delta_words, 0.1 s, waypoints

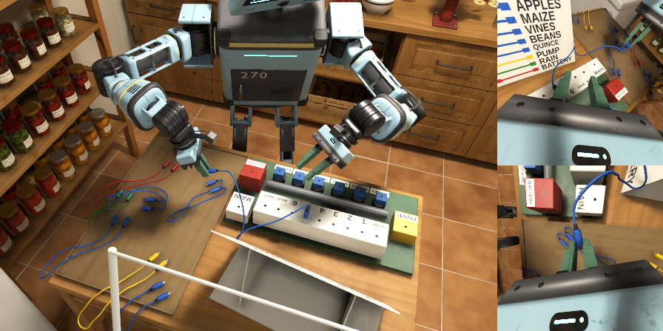R -118 861 780, 36 93 1, -4 2 -100, 13. L 158 797 723, -72 61 -32, -45 -6 89, 34. Base. Camera 1023, 1 73 68, 100 -1 0

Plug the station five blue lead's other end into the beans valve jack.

R right 11 up 54 away 20 tipnear 4 cw 7 tipright 15 close 13 L left 73 up 12 away 52 tipaway 6 ccw 4 tipleft 15 B500500500
